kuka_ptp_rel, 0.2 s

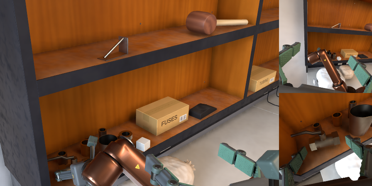R joints 49 -12 20 92 115 89 35, 726 -322 55, 41 -74 -53, -87 -49 0, 117. L joints 49 46 2 130 -99 63 5, 439 39 375, 51 -86 -7, -86 -49 -15, 138. Torso joints 644. Camera 504 454 667, 3 -91 -40, -100 -4 1

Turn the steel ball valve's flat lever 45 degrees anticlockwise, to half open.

R: PTP_REL {A1 -0.07, A2 1.40, A3 1.46, A4 -2.70, A5 1.22, A6 -2.38, A7 1.34}
